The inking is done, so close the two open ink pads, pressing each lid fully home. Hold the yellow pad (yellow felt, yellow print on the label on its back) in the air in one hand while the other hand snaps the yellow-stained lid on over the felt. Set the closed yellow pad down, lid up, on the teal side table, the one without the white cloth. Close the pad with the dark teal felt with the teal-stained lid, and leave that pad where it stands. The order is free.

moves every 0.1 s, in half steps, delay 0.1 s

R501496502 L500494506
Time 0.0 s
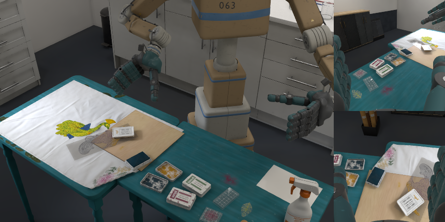C537 R466719577460554426413503548157t500404681i543593684m514593684r486593684l457593684e454690700 L604711528401508487487502599156t500597680i543407683m514407683r486407683l457407683e656680615

R504498499t500506500i500494500m500494500r500494500l500494500
R509504495503500497500t500511500i500489500m500489500r500489500l500489500
R518512485505500492500t500511500i500489500m500489500r500489500l500489500 L502496506
R526520472509500488500t500510499i500489500m500489500r500489500l500489500
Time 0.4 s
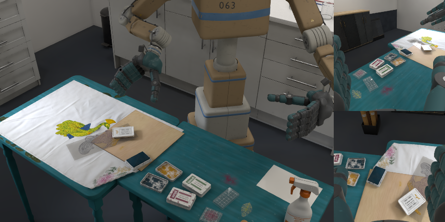C537 R467720576461556427413503549149t500411682i543585684m514585684r486585684l457585684e455691699 L604711528401509487487502599156t500597680i543407683m514407683r486407683l457407683e656680615

R534532460512502485500t500509499i500489500m500489500r500489500l500489500
R544540450516502479500t500510499i500489499m500489499r500489499l500489499
R550546444517502477500t500510499i500490499m500490499r500490499l500490499
R553552441519504476500t500510500i500496500m500496500r500496500l500496500
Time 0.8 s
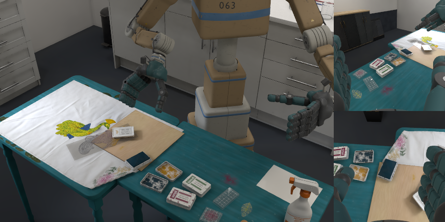C537 R475729566468567433414510551124t500422681i543572684m514572684r486572684l457572684e463701687 L604711528401509486487501599156t500597680i543407683m514407683r486407683l457407683e656680615

R554556442520504478500t500504500i500496500m500496500r500496500l500496500
R552556443518502479500t500504500i500497500m500497500r500497500l500497500
R548558444518502479500t500502500i500499500m500499500r500499500l500499500
R548560444520504478500t500510500i500496500m500496500r500496500l500496500
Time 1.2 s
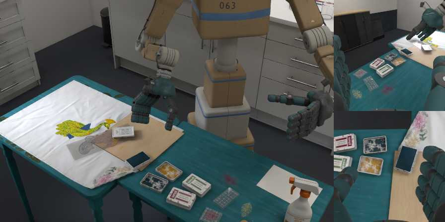C537 R486743553479581445418517555113t500428681i543567683m514567683r486567683l457567683e476711668 L604711528401509486487502599156t500597680i543407683m514407683r486407683l457407683e656681615

R547560447519504481500t500500499i500499500m500499500r500499500l500499500
R545558448517504481500t500506500i500496500m500496500r500496500l500496500
R539552456515504484500t500499500i500501500m500501500r500501500l500501500
R532542465512504487500i500501500m500501500r500501500l500501500
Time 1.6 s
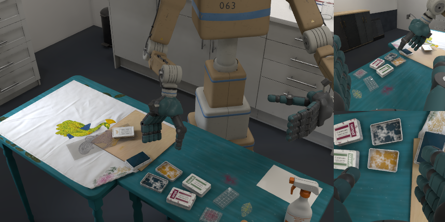C537 R496757541490590457423520560107t500432680i543565683m514565683r486565683l457565683e485712651 L604711527401509486487502599156t500597680i543407683m514407683r486407683l457407683e656681615

R522528477509502490500
R512516487505502496500
R506506494501502497500
hold
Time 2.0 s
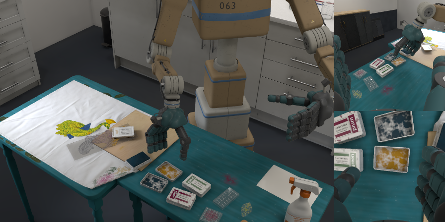C537 R501764536495593464425520563108t500432681i543566683m514566683r486566683l457566683e490711641 L604712528401509487487501599156t500597680i543407683m514407683r486407683l457407683e656681616

hold
hold
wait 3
R501492504
hold
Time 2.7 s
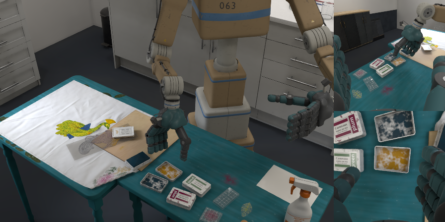C537 R501764535495593463425521563109t500431681i543566683m514566683r486566683l457566683e490711641 L604711528401508487487502599156t500597680i543407683m514407683r486407683l457407683e656681615

R501494504
hold
hold
R500498500503500501500
R499502498506500500500
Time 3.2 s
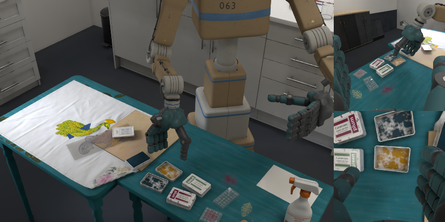C537 R501763536495593463426521563109t500431681i543566683m514566683r486566683l457566683e490711641 L604711528401508487487502599156t500597680i543407683m514407683r486407683l457407683e656681615

R500508494510500498500
R498514490516500498500
R498518484523500498500
R495522481526502497500
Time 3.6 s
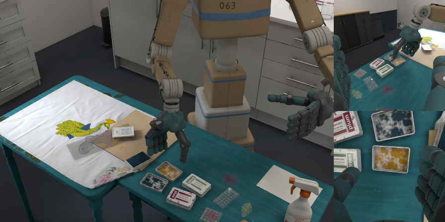C537 R500767533496596473426515565109t500431681i543566683m514566683r486566683l457566683e491707631 L604711528401509487487502599156t500597680i543407683m514407683r486407683l457407683e656681615

R497524480528502496500
R498524482528502496500
R496524484523502498500
R498526490517502500500
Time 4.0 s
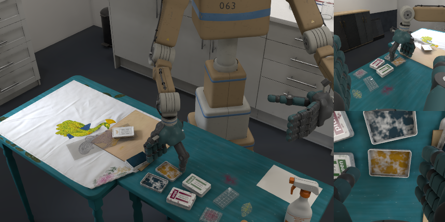C537 R499772529499600492427504568109t500431681i543566683m514566683r486566683l457566683e494700618 L604712527401509486487501599156t500597680i543407683m514407683r486407683l457407683e656681616

R499530498511500500500
R501532502
R501526504
R503514503
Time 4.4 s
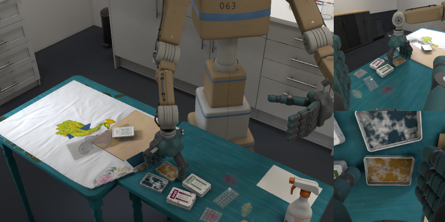C537 R498780528499600502427498568109t500431681i543566683m514566683r486566683l457566683e499692608 L604712527401509487487501599156t500597680i543407683m514407683r486407683l457407683e656681616

R502504506
hold
Rt500505500i500494500m500494500r500494500l500494500
Rt500511500i500489500m500489500r500489500l500489500
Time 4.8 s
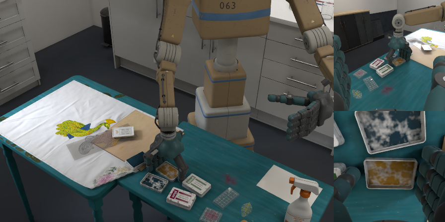C537 R499782527499600501427499568108t500432680i543566683m514566683r486566683l457566683e499692607 L604711528401508487487502599156t500597680i543407683m514407683r486407683l457407683e656681616

Rt500512500i500488500m500488500r500488500l500488500
Rt500512500i500488500m500488500r500488500l500488500
Rt500512500i500488500m500488500r500488500l500488500
Rt500502500i500500501m500501500r500501500l500501500
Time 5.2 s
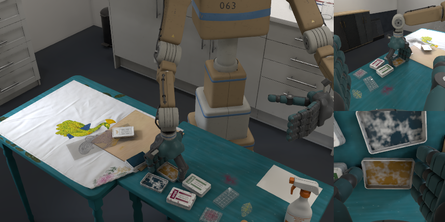C537 R499782527500600501427499568093t500437680i543556683m514556683r486556683l457556683e500692607 L604711528401508487487502599156t500597680i543407683m514407683r486407683l457407683e656681615

Rt500505500i500501500m500501500r500501500l500501500
Rt500509500i500499500m500501500r500501500l500501500
Rt500510500m500498500r500498500l500498500
Rt500510500i500496500m500496500r500496500l500496500
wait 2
R499496509 L500494506499500496500t500494500i500506500m500506500r500506500l500506500
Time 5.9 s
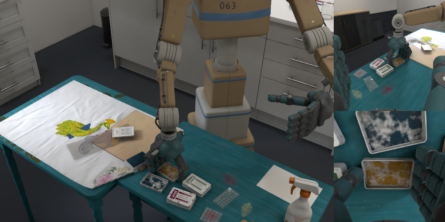C537 R499782527499600501427499568091t500438680i543555684m514555684r486555684l457555684e500692607 L604711528401508487487502599156t500597680i543407683m514407683r486407683l457407683e656681616

R499484509 L501494504499500492500t500489500i500511500m500511500r500511500l500511500
R499462509496500501500 L503492501498502488500t500488500i500512500m500512500r500512500l500512500
R502442510490500502500 L506490500498504482500t500490500i500511500m500511500r500511500l500511500
R504438518482500502500 L508490497498504475500t500490499i500511500m500511500r500511500l500511500
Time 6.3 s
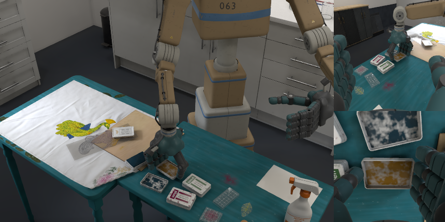C537 R499777528499600499427500568091t500439680i543555684m514555684r486555684l457555684e498694610 L605712526402515488488503599142t500586681i543418684m514418684r486418684l457418684e657681615

R509438520475500501500 L509492495496504472500t500490500i500511500m500511500r500511500l500511500
R528436518471494498500 L510492492495506468500t500490500i500511500m500511500r500511500l500511500
R548434510472488493500 L511494490496506465500t500490500i500511500m500511500r500511500l500511500
R569438503473482489500 L512496487496506465500t500490500i500511500m500511500r500511500l500511500
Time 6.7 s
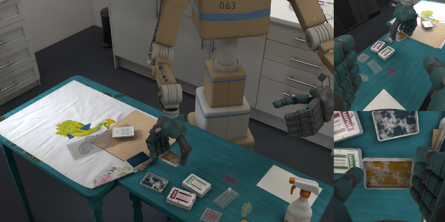C537 R503764531499598480425513565091t500439680i543555684m514555684r486555684l457555684e492704625 L607711524407537491494508599119t500576681i543431684m514431684r486431684l457431684e657676612

R582442496476478485500 L511498490496508465500t500490500i500511500m500511500r500511500l500511500
R586444492479476484500 L508496493495508470500t500490500i500511500m500511500r500511500l500511500
R588444490479476484500 L507496495498506475500t500490500i500511500m500511500r500511500l500511500
R586448492481474483500 L506496498498504484500t500490500i500504500m500504500r500504500l500504500
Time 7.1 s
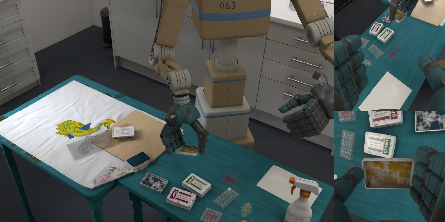C537 R520752529514592464418531548091t500439680i543555684m514555684r486555684l457555684e494708632 L609712520418557495502511599096t500566681i543444684m514444684r486444684l457444684e655669607

R586450492483474483500 L503496503498502490500t500490500i500505500m500505500r500505500l500505500
R590450491486474484500 L500496506t500500499i500501500m500501500r500501500l500501500
R590452491488474483500 L501494508499500498500t500494499i500505499m500505499r500505499l500505499
R592454490492474484500 L501494508t500498500i500501500m500501500r500501500l500501500
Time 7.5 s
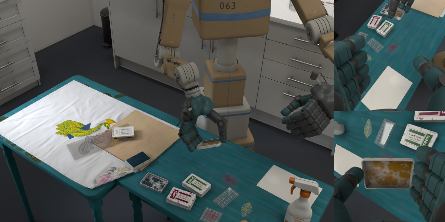C537 R540741526532585458415546527091t500439680i543555684m514555684r486555684l457555684e499709632 L610713519422562496504511599084t500559681i543449684m514449684r486449684l457449684e653665605

R590456489495476485500 Lt500496500i500501500m500501500r500501500l500501500
R591458488495476487500 Lt500496500i500501500m500501500r500501500l500501500
R590460489498476488500 Lt500489499i500505500m500505500r500505500l500505500
R590462489500478487500 Lt500497500i500500499m500500499r500500499l500500499
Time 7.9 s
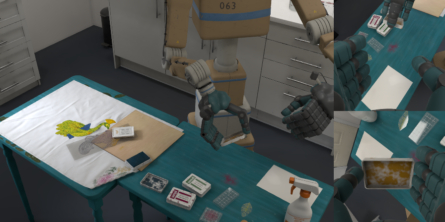C537 R560733523548579462417555510091t500439680i543555684m514555684r486555684l457555684e507707626 L610713519422563496504511599078t500555681i543451684m514451684r486451684l457451684e653665605

R588464490500480489500 Li500499500m500499500r500499500l500499500
R576468492501482491500 Lt500502500
R562474495502486493500
R541482496501490496500
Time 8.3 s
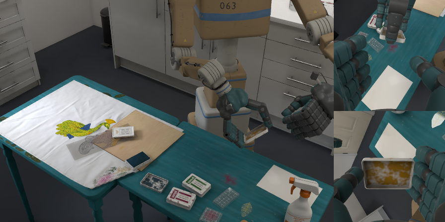C537 R578726520559575470421561498091t500439680i543555684m514555684r486555684l457555684e516702617 L610713519422563496504511599075t500552680i543451683m514451683r486451683l457451683e653665605

R525486499499494498500
R510492503
R501494504499500498500
R499498503
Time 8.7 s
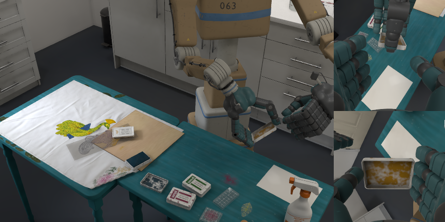C537 R583724520561575473422562495091t500439680i543555684m514555684r486555684l457555684e520700614 L610713519422563496504511599076t500552680i543450683m514450683r486450683l457450683e653665605

hold
hold
R499502503e502496487 L497502510e494486489
R499516503e502510487 L497514510e494500489
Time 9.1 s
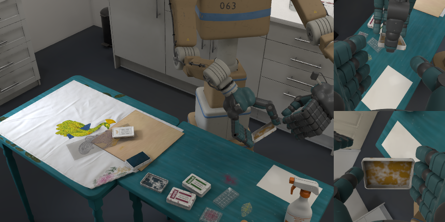C537 R583725520561574473422563495091t500439680i543555684m514555684r486555684l457555684e520700614 L610713519422563496504511599076t500553680i543450683m514450683r486450683l457450683e653665605

R499534503e502526489 L497532510e493514488
R499546503500500500500e501536491 L499544509e493518488
R499548503e501536491 L499546509e493520488
R499542504e501534491 L498538507e493520488
